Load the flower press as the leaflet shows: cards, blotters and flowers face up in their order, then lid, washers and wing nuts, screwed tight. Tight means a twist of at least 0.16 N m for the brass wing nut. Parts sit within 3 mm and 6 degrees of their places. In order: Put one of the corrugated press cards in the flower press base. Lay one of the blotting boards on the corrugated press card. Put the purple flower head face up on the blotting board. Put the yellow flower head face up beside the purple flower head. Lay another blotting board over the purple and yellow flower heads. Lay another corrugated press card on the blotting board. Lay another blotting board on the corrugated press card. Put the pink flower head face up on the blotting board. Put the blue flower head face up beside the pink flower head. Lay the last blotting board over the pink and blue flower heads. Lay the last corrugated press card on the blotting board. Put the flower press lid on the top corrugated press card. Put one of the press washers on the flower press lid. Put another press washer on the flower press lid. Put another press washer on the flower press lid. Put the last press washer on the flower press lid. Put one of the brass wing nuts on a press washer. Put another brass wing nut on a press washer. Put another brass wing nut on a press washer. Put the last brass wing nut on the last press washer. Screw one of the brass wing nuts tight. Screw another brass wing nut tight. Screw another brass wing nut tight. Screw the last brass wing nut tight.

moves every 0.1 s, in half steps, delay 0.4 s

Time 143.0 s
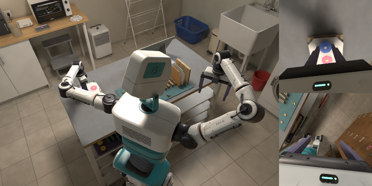C545 R600722467500600500587500451128e612669394 L383804566500600500443500582053e383726491

hold
hold
hold
L500500500500500500485
hold
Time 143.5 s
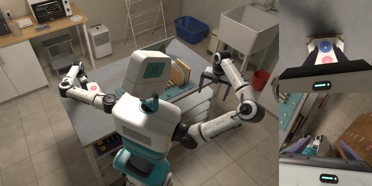C545 R600722467500600500587500451128e612669394 L383805566500600500444500583064e383726491

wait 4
L500498500500500500496
L500494500
L500490500
hold
L500496500
L500498498500498500500
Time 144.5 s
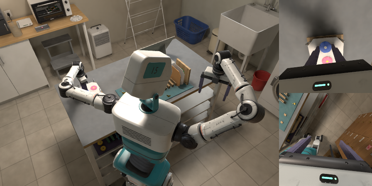C545 R600722467500600500587500451128e612669394 L383805566500600500444500583053e383726491

L498500496500496500500
L498504496
L500508498
L500508500
L500506500500500500511
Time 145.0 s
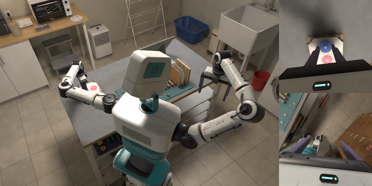C545 R600722467500600500587500451128e612669394 L383803566500600500443500582053e383726491

hold
hold
hold
hold
hold
